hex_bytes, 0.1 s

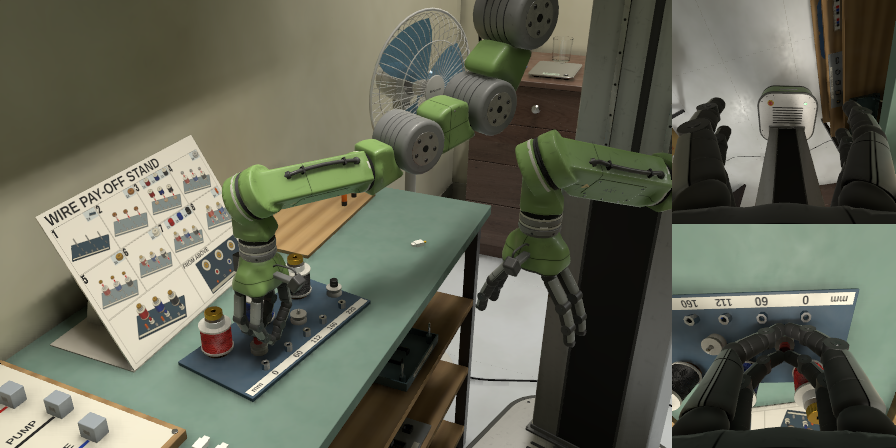R -138 690 981, 0 100 1, -59 1 -81, 0, tips 18 -5 147, 18 7 147, -18 6 147, -18 -7 146. L 283 623 914, 0 100 0, -74 0 67, 126, tips 18 74 147, 18 -74 147, -18 -74 147, -18 74 147. Base. Camera 748, -1 45 89, 100 3 0

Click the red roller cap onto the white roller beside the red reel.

8037FB829800800800FFF800800800800800800800800800800800800800800800800800800000800800800800800800800800800800800800800800800
